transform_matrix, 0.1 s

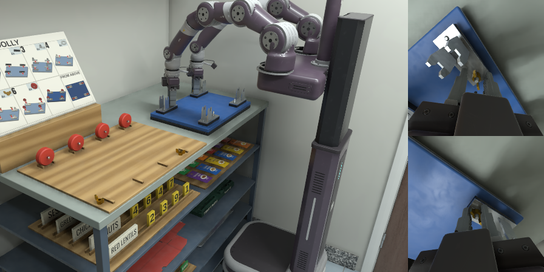R 565 -104 64, 1 0 -100, 72 -70 1, 21. L 562 105 63, 0 0 -100, 71 -70 0, 33. Base. Camera -362 1433 634, 45 -79 -42, -86 -51 5
right matrix: 0.698 0.716 0.013 0.565 0.716 -0.698 -0.004 -0.104 0.006 0.012 -1.000 0.064; gripper: 0.021
left matrix: 0.701 0.713 0.002 0.562 0.713 -0.701 0.000 0.105 0.002 0.001 -1.000 0.063; gripper: 0.033
base: 0.000 0.000 0.000

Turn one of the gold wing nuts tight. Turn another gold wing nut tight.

right matrix: 0.717 0.697 0.009 0.564 0.697 -0.717 -0.004 -0.105 0.004 0.009 -1.000 0.064; gripper: 0.042
left matrix: 0.718 0.696 0.002 0.561 0.696 -0.718 0.000 0.104 0.001 0.002 -1.000 0.064; gripper: 0.042
